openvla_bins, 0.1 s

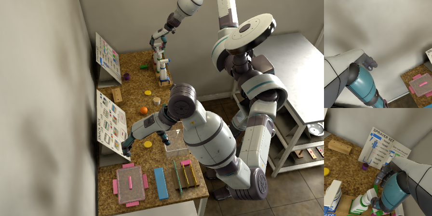R -26 -467 2002, 1 69 73, -100 -3 5, 38, tips 21 29 153, 34 87 154, 9 88 154. L -51 134 921, 3 68 73, 98 -17 12, 119, tips 21 14 152, 30 -130 154, 6 -130 154. Base. Camera 1398, -3 -68 -73

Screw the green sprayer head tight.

128 128 128 127 99 98 82 128 128 128 128 128 128 128 128 128 128 128 128 128 128 128 255 128 128 128 128 128 128 128 128 128 128 128 128
